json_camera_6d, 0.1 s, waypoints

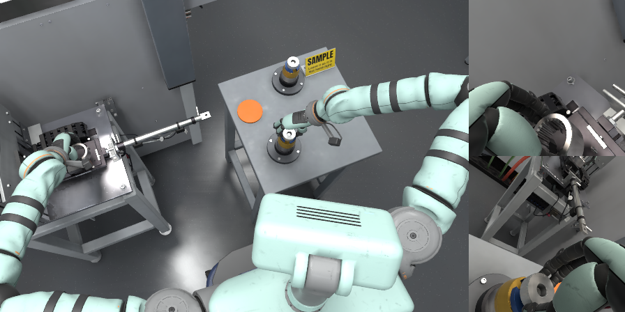R 153 -62 1119, -1 31 95, -100 -8 2, 28, tips 13 18 105, 17 60 105, 3 59 105. L -407 -12 1056, 13 26 96, 36 89 -29, 44, tips 13 -9 105, 17 -65 105, 3 -65 105. Base. Camera 1155, 1 -32 -95
{"right": {"position": [0.153, -0.062, 1.119], "rotation": [-0.077, 0.946, -0.314, -0.997, -0.075, 0.018], "gripper": 0.028, "thumb": [0.013, 0.018, 0.105], "index": [0.017, 0.060, 0.105], "middle": [0.003, 0.059, 0.105]}, "left": {"position": [-0.407, -0.012, 1.056], "rotation": [0.925, -0.379, -0.026, 0.356, 0.889, -0.289], "gripper": 0.044, "thumb": [0.013, -0.009, 0.105], "index": [0.017, -0.065, 0.105], "middle": [0.003, -0.065, 0.105]}, "base": [0.000, 0.000, 0.000]}

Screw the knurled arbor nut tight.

{"right": {"position": [0.152, -0.060, 1.118], "rotation": [-0.543, 0.795, -0.269, -0.839, -0.518, 0.165], "gripper": 0.014, "thumb": [0.016, 0.039, 0.099], "index": [0.017, 0.050, 0.103], "middle": [0.004, 0.053, 0.103]}, "left": {"position": [-0.408, -0.011, 1.056], "rotation": [0.925, -0.379, -0.026, 0.356, 0.889, -0.290], "gripper": 0.029, "thumb": [0.014, -0.030, 0.102], "index": [0.017, -0.054, 0.103], "middle": [0.004, -0.055, 0.102]}, "base": [0.001, 0.000, -0.001]}
